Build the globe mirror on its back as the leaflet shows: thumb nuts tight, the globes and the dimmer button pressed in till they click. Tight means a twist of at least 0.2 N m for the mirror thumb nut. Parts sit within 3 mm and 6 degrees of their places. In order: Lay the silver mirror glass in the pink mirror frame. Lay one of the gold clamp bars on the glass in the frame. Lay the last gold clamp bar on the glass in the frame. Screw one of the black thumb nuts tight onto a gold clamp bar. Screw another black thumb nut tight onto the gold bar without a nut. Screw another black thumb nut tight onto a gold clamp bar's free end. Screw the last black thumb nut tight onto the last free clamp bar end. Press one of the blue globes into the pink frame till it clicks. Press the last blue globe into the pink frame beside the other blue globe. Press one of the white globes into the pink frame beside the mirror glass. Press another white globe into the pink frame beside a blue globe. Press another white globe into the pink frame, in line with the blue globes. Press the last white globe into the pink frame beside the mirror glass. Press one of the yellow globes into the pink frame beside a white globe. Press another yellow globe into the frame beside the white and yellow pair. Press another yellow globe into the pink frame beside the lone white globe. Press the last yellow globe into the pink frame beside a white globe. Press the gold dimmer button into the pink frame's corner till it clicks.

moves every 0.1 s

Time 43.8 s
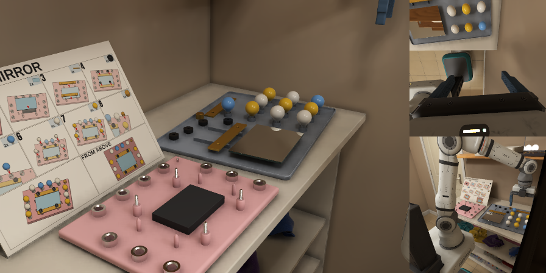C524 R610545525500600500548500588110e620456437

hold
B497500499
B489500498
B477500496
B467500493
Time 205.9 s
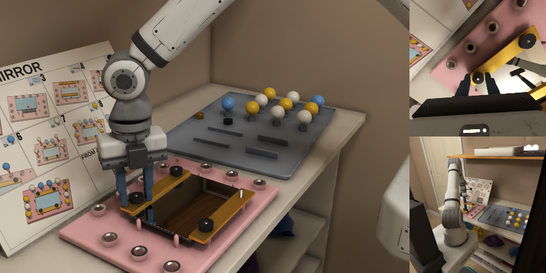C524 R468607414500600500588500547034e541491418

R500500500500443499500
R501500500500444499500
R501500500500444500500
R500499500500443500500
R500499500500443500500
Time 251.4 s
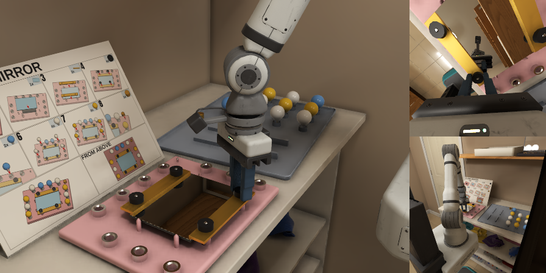C524 R515607419500600500456500590026e565469421

R500500500500556500500
R500500500500556500500
R500500500500557500500
R500500500500557499500
R500500500500554499500
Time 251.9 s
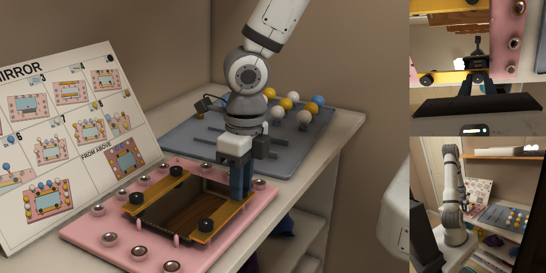C524 R515607419501600500560500580026e565469421

R500500500500544500500
R500500500501532500500
R500500500501526500500
R500500500500524500500
R500500500500524500500
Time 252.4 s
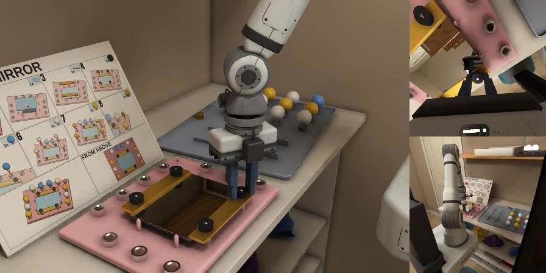C524 R515607419500600500593499538026e565469421

R500500500500524500500
R500500500500525500500
R500500500500524500500
R500500500500519500500
R500500500500513500500
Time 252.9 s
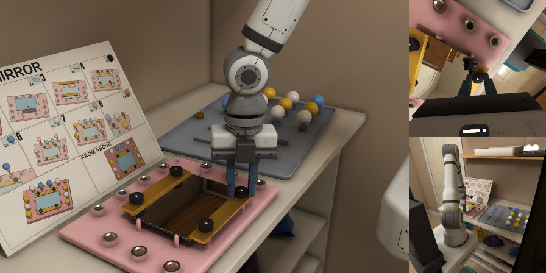C524 R515607419501600500600499502026e565469421

R500500500500509500500
R500500500500508500500
R500500500500508500500
R500500500500509500500
R500500500500514500500
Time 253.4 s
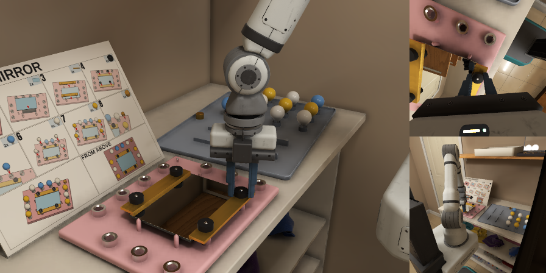C524 R515607419501600500599499487025e565469421

R500500500500520500500
R500500500500518500500
R500500500500500500500
hold
hold
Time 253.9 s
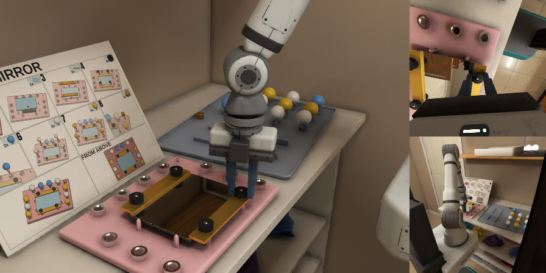C524 R515607419501600500597500475025e565469421

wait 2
R500500500500500500500
R500500500500503500500
R500500500500507500500
R500500500500507500500
hold
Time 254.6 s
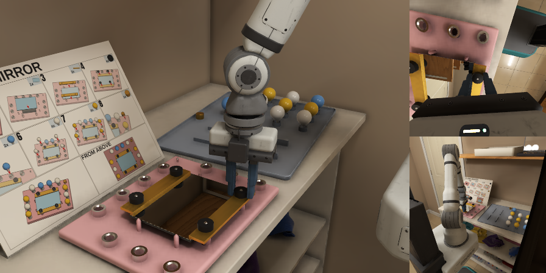C524 R515607419500600500595500470025e565469421

hold
R500500500500502500515
R500500500500502500513
hold
hold
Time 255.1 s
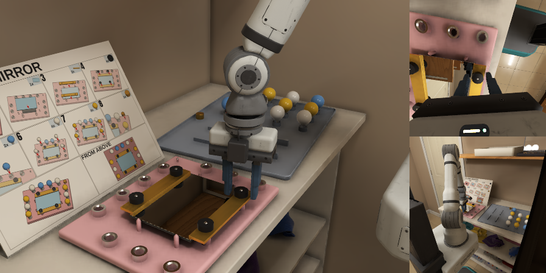C524 R515607419500600500595500469038e565469421

R500498500500500500500
R500491500
R500482501500499500516
R500477506
R501477513500498500500
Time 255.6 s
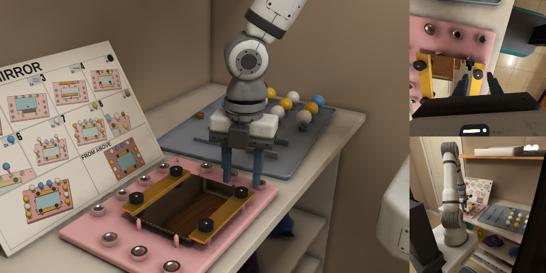C524 R515600421500600500595500470048e570467421

R500485527500498500500
R500494540500497500500
R500500550500497500500
R500500555500496500500
R500499557501496500500
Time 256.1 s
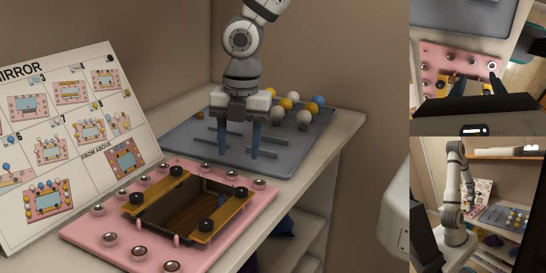C524 R515597443500600499597500475054e573466431

R500500557501496500500
R500500557501496500500
R501500557501495500500
R500500557501495500500
R500500557501495500500
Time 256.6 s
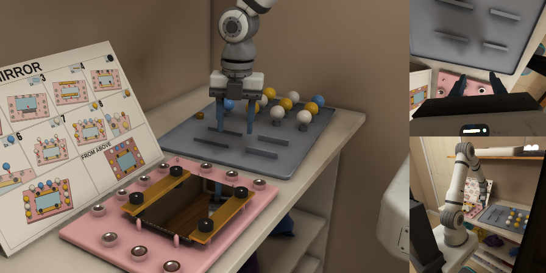C524 R515597473500600500599500483054e572469444

R500500557500495499500
R500500558500495500500
R500500557501496500500
R500500557501496500500
R500499557501496500500
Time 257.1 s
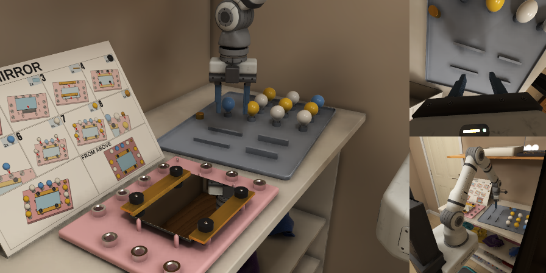C524 R515597499501600500600499490054e570475459

R500500557501495500500
R500500557501496500500
R500500557501496500500
R500500557500497500500
R500501556500497500500
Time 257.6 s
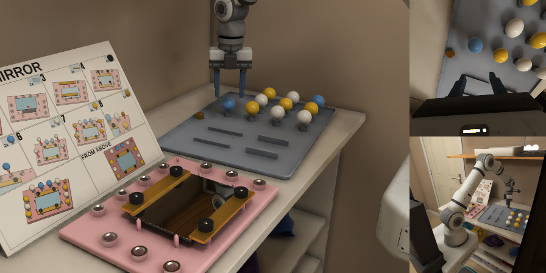C524 R515597528501600500600499497054e568485474

R500501549501497500500
R500503539
R500507524
R501511512500499500500
R500508504
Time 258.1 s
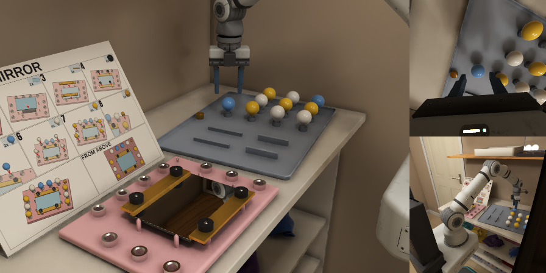C524 R515600545501600500600499501054e567495484

hold
hold
hold
R501506500
R501513499500501501500
R501520499
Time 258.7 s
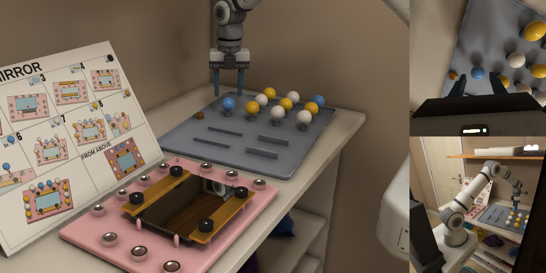C524 R515602546501600500600499501054e567496485

R501522499
R501519500
R500514500
R500507500
hold
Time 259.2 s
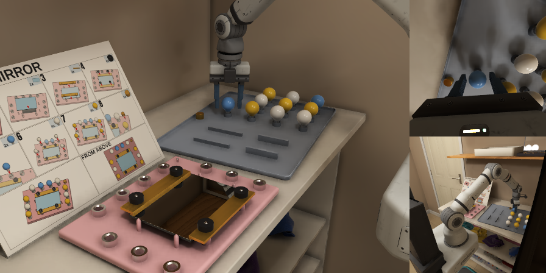C524 R515611545500600500600500500054e565500487

hold
R500499500501500500460
R500500500500500500460
R500500500500500500460
R500500500500500500460
R500499500500500500460
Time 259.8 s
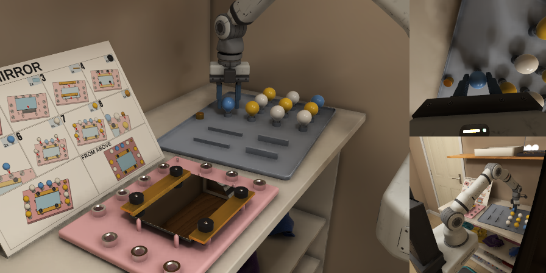C524 R515611545500600500600500500039e565500487

R500499500500500500490
R500500500500500500490
R500500500500500500490
hold
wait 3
R500490499
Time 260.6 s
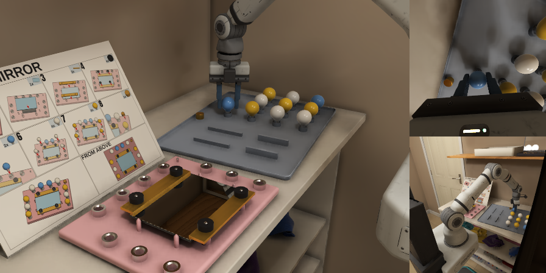C524 R515611545500600500600500500038e565500487

R500480499500499500500
R499472496500497500500
R496473491500496500500
R490482479500495500500
R484492466500494500500
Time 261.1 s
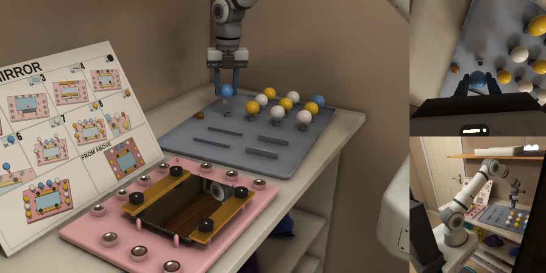C524 R512600539500600500600500506038e567493482

R478499455500492499500
R475499449500491500500
R474500446500490500500
R475499447499489500500
R474500447499488500500
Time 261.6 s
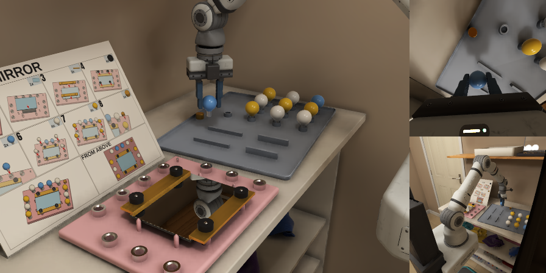C524 R500600514500600501597499524038e561487469

R474500447499488500500
R474500446500488500500
R474500446500488500500
R474500447500488500500
R474499447499488500500
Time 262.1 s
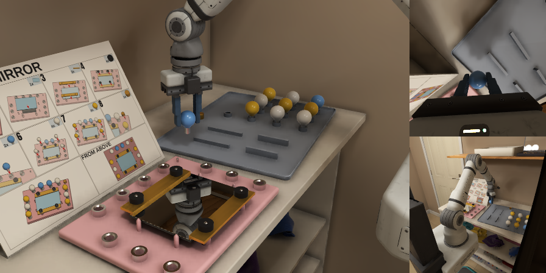C524 R486600486501600501590499544038e554485455

R474499447499488500500
R474500447500488501500
R474500446500488501500
R474500446500489500500
R474500447499489500500
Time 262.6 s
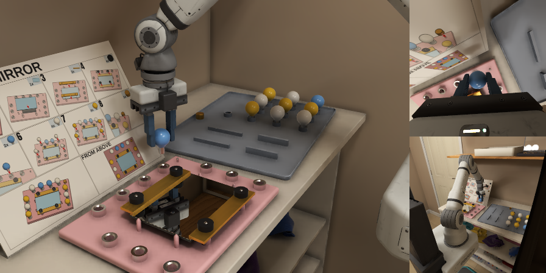C524 R473600459500600501579499561038e548487441

R474501447499490500500
R474500447499490500500
R474500448500491500500
R477500454500493501500
R481502462500495501500
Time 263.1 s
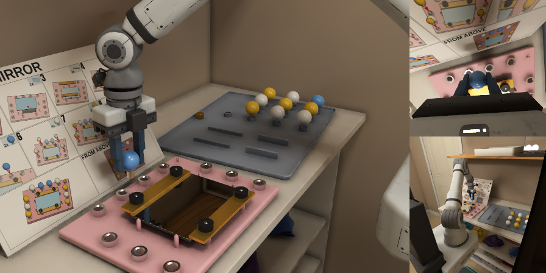C524 R461600433500600501569499572038e541492428

R488507476
R494511488500498500500
R498509496
hold
hold
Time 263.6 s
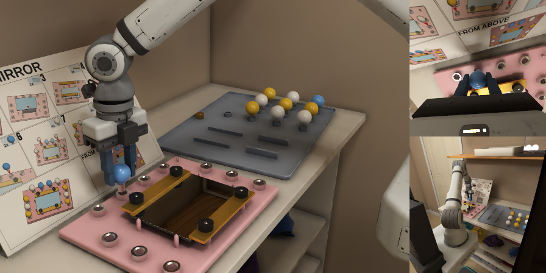C524 R458604428500600501567499574038e538496425

hold
R501501500
R502502500501500500500
R501504500
R500505500501500500500
R500505500
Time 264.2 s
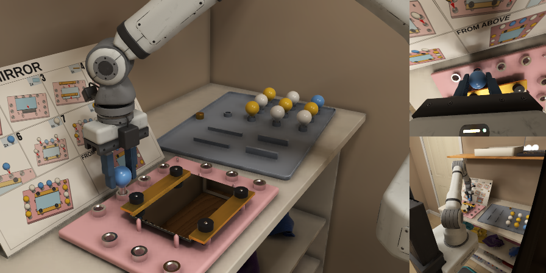C524 R459605428500600502567499574038e537496425

R501505500
R501506500
R500506500
R500505500
R500504500
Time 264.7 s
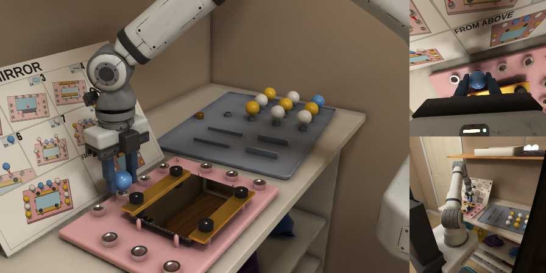C524 R459608428500600502567499574038e537497425

R500505500
hold
R500505500
R500506500
hold
R500507500
hold
R499501500
R500501500
hold
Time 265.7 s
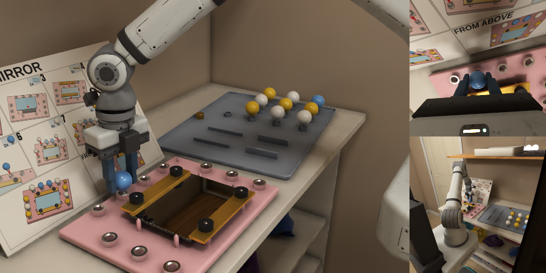C524 R459608428500600502567499574038e537497425

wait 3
R500500499
hold
R500499499
hold
hold
R500499499501500500514
R500499499501500500512
hold
hold
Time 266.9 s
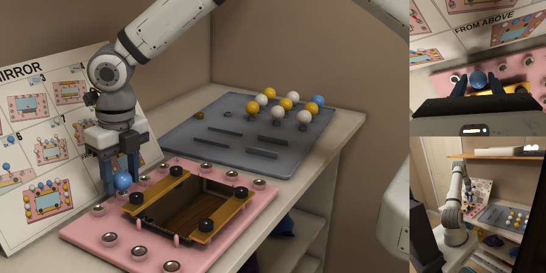C524 R459608428499600502567499574050e537497425

hold
hold
R500495500
R500486500
R502476502500500500504
R505468504
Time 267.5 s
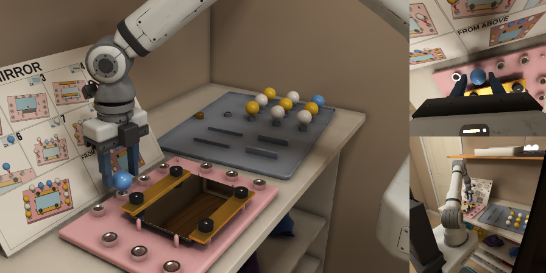C524 R459603428500600503567498574050e539495425

R512470511
R521481521
R531492531
R537497537499500500500
R541498539
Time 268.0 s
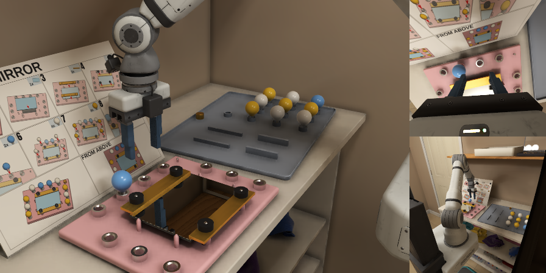C524 R471594440499600502567499574054e548484430

R543499541
R543500541
R542500541
R542500540
R542500540
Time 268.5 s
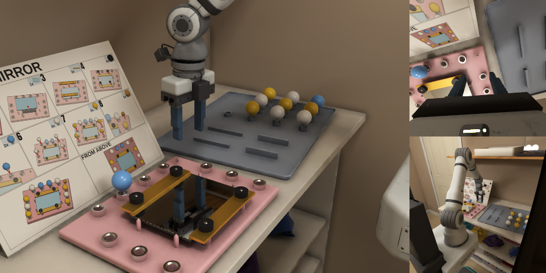C524 R492594461499600501567500574054e561475440

R542500541
R541499541
R541499541
R542500540500499499500
R542500541
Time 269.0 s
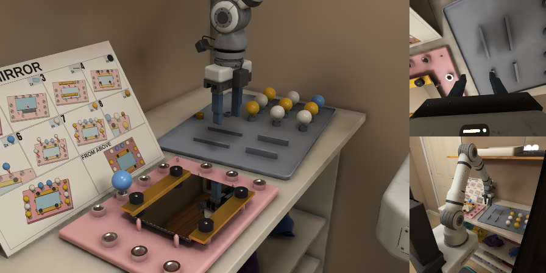C524 R513594482499600501567500575054e572470449

R542500541
R541500541
R541499540
R542499540
R542500541
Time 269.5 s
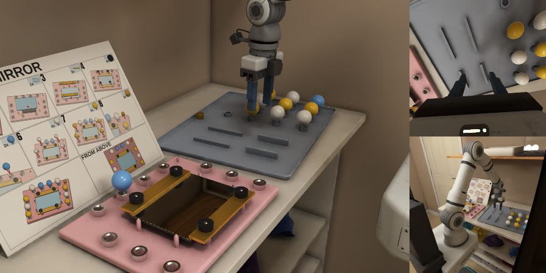C524 R534594503499600501566500575054e582468458

R542500541
R541500541
R541500541
R541500541
R541500541500500499500
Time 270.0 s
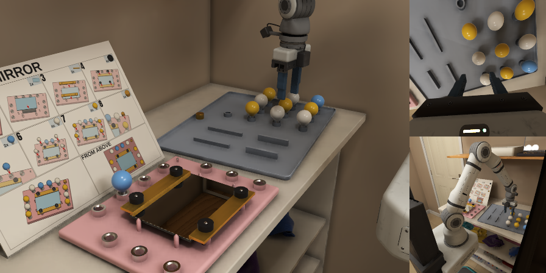C524 R553594522500600500566500575054e591469468

R542500541
R542500541
R541500541
R537503537
R530508530
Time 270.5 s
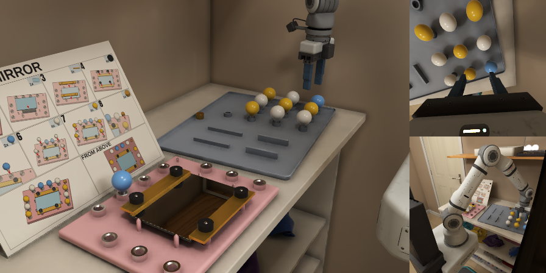C524 R576594545500600500566500575054e600474479

R520513520
R510516510
R503513504
R501507501
R500502500500500500500
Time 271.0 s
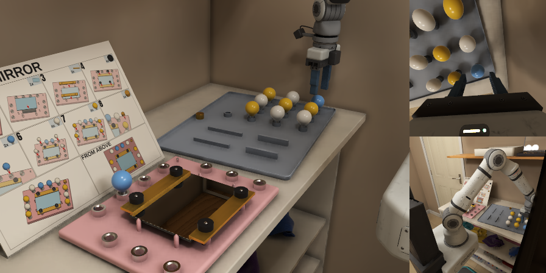C524 R581600551500600500566500575054e601478485

hold
hold
R499505500
R499512501
R499519501
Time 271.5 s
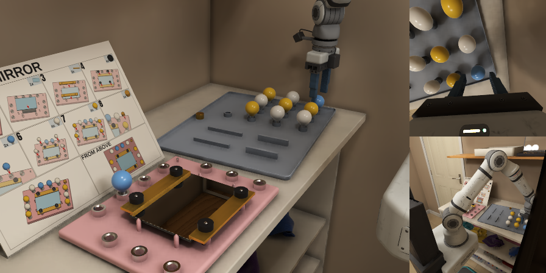C524 R581604551500600500566500575054e601479486

R500522501
R500519499
R500514500
R500507500
hold
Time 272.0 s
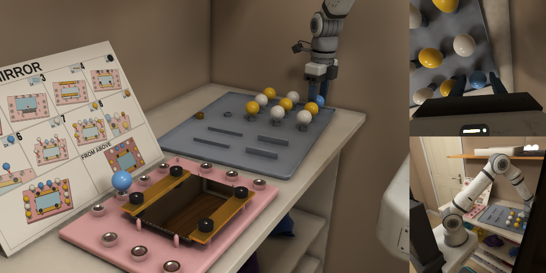C524 R581611551500600500566500575054e599483491

hold
R500500500500499500460
R500500500500499500460
R500500500500500500460
R500499499500500500460
R500500500500500500461
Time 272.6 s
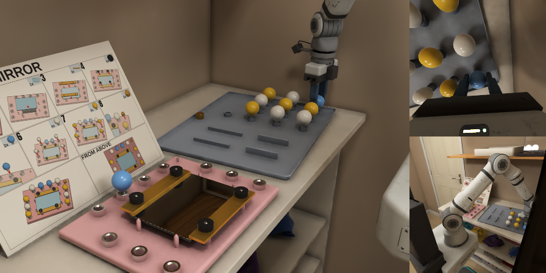C524 R581611551500600500566500575038e599483491

R500500500
hold
hold
R500490500
R500479500
R499466499
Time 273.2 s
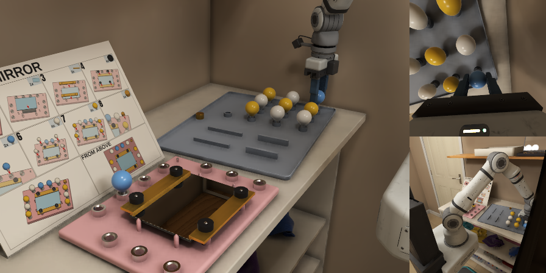C524 R581606551500600500566500575038e600481489

R497461496
R488466489
R479477479
R468490469
R461497463
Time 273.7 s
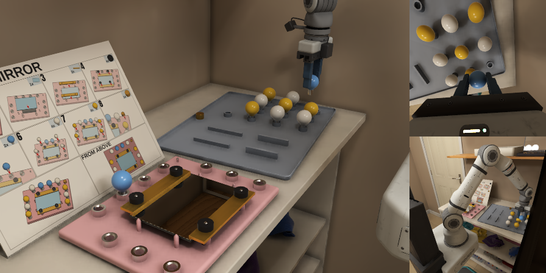C524 R571593541501600500566499575038e598473478

R457500459
R456499459
R457500459
R457500459
R457500459
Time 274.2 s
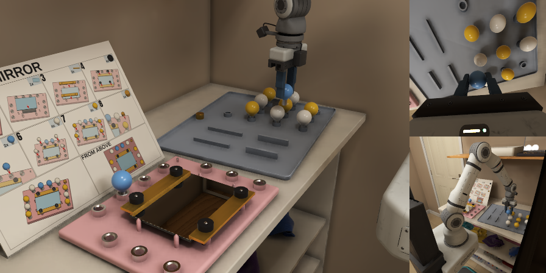C524 R549594520501600501566499575038e589469467

R457499459
R457500459
R457500459
R457500460
R457499460
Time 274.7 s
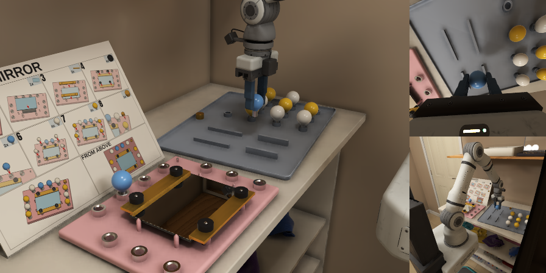C524 R527593499501600501566499575038e579469457

R457500459
R456500459
R456500459
R457500460
R457500460
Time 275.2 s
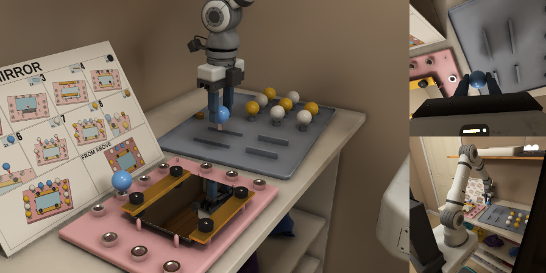C524 R505593478501600501566499575038e568472448

R457500459
R456500459
R457500459
R456499460
R457500460
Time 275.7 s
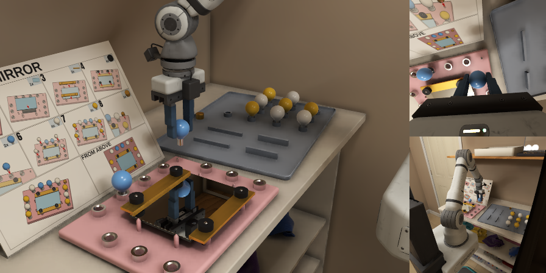C524 R483593457501600501566499575038e556478439

R458501461
R461504463
R470512472
R481520482
R491522492
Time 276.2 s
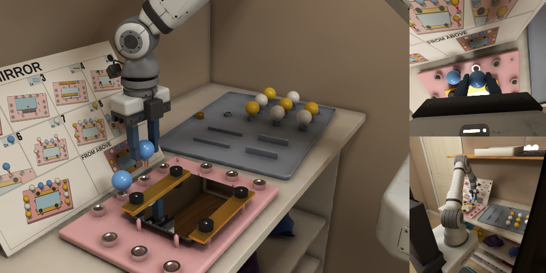C524 R468599442501600501566499575038e545487432

R496519496
R499511499
hold
hold
hold
R501500500
